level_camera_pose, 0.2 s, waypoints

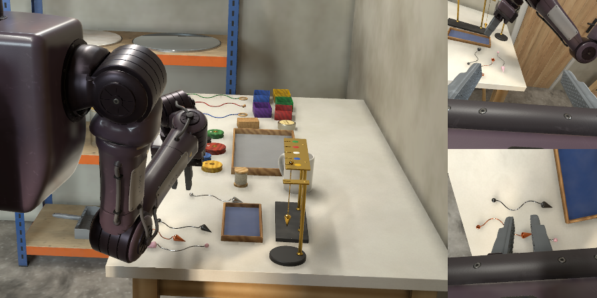R -76 626 1530, 7 94 34, 99 -2 -16, 22. L -405 535 1521, 93 17 -32, -27 -28 -92, 110. Camera 750, 1 33 94, 100 -3 0
R481656633507594534599498484022 L399634630593517468473472408110

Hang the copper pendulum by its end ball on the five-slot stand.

R469662633502594533600499497022
